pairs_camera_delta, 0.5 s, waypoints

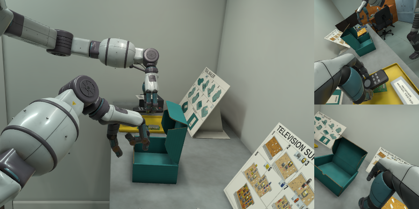R -78 135 1005, 12 89 44, 96 -21 17, 39, tips 22 17 153, 21 99 155, 9 54 93. L -44 15 1596, -9 94 33, -26 -34 90, 38, tips 22 -28 153, 30 -86 155, 5 -87 155. Base. Camera 1439, 8 -95 -31

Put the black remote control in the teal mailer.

R: position x=+0 y=+1 z=+0 rotation rx=-0.1 ry=+0.0 rz=+0.1 grip=+1 thumb thumb_x=-1 thumb_y=+0 thumb_z=+0 index index_x=+0 index_y=+0 index_z=+0 middle middle_x=+0 middle_y=+0 middle_z=+0 | L: position x=-51 y=+31 z=-195 rotation rx=+1.6 ry=-25.4 rz=-8.9 grip=-15 thumb thumb_x=+1 thumb_y=-15 thumb_z=-3 index index_x=+0 index_y=+9 index_z=-2 middle middle_x=+0 middle_y=+5 middle_z=-1 | base forward=+0 left=+0 turn_left=+0.0
